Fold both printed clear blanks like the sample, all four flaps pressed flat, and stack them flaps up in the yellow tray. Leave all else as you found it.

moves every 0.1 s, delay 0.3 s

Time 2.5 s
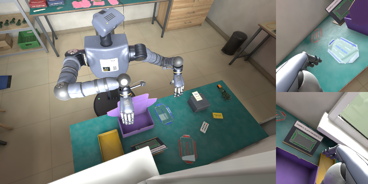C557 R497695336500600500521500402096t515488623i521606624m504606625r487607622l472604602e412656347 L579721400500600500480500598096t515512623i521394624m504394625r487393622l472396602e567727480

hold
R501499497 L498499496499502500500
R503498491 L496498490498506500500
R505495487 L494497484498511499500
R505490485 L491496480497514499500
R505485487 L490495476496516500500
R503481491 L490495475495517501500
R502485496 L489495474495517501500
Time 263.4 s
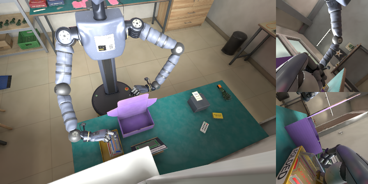C557 R468736307561574472577452542031t516532624i524577626m506578625r490542559l479540554e386697375 L496729389429553453555583511000t521456580i517453624m506457574r490460567l478461559e578666451

R494511499496501508500l500500503
R494508499497500507500
R494504498497500505500
R493500498
R493497499500500501500
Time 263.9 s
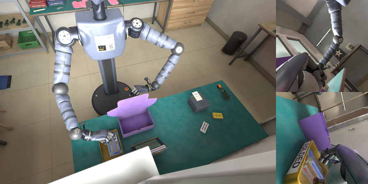C557 R464742306549580465584468544041t515519624i524575626m506575625r490540565l479539559e382697376 L496729389429553453555583511000t521456580i517453624m506457574r490460567l478461559e578666451

R493492499
R493487499
R491481500
R490478501
R493485501
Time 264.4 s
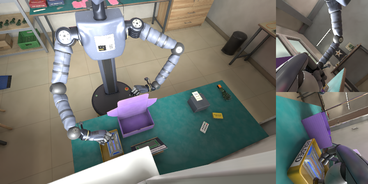C557 R461741306546581464585472544041t515519624i524575626m506575625r490540566l478539559e380696375 L496729389429553453555583511000t521456580i517453624m506457574r490460567l478461559e578666451

hold
hold
hold
hold
R494489503500502500500t500496500i500504500m500504500e487495501
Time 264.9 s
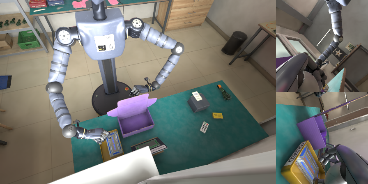C557 R457734306546581464585472544041t515519624i524575626m506575625r490540566l478539559e374694375 L496729389429553453555583511000t521456580i517453624m506457574r490460567l478461559e578666451

R488478506500503500500t500487500i500512500m500512500
R481472512500504500500t500480500i500520500m500520500
R476471518500506500500t500476499i500524499m500524500
R470475525500508500500t500481498i500518498m500519499
R467481532500509500500m500511499
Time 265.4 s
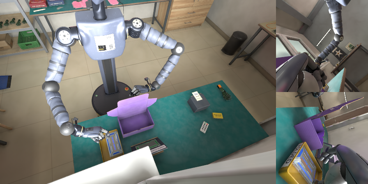C557 R454728307544581462587472542057t515511625i524583626m507583625r490540566l478539559e369692376 L496729389429553453555583511000t521456580i517453624m506457574r490460567l478461559e578665451

R465486535500509499500t500495499
R466488536500509499500i500501500e450478532
R468489534501509500500e454471530
R471490531501508500500e461467527
R477493525500506500500
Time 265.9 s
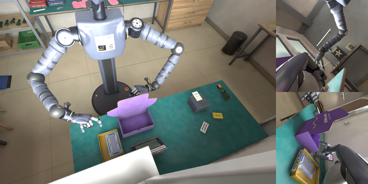C557 R437717322538581455592472527096t515488623i524605624m507606625r490540566l478539559e344687389 L496729389429553453554583511000t521456580i517453624m506457574r490460567l478461559e578666451

R483495518500505500500
R491497509
hold
hold
hold
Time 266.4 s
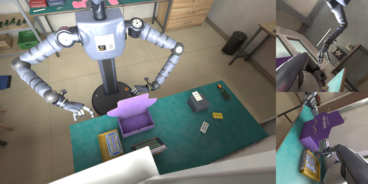C557 R424712336532581451595472515096t515488623i524606624m507606625r490540566l478539559e325671402 L496729389429553453555583511000t521456580i517453624m506457574r490460567l478461559e578666451

hold
hold
hold
hold
hold
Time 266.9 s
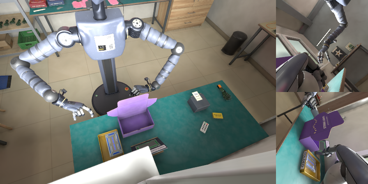C557 R424712336532581452595472515096t515488623i524606624m507606625r490540566l478539559e325670402 L496729389429553453555583511000t521456580i517453624m506457574r490460567l478461559e578666451

hold
hold
hold
hold
hold
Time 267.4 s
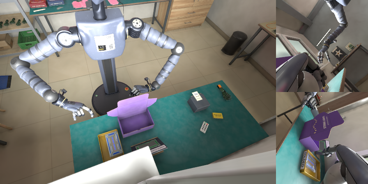C557 R424712336532581452595472515096t515488623i524606624m507606625r490540566l478539559e325670402 L496729389429553453555583511000t521456580i517453624m506457574r490460567l478461559e578666451

done
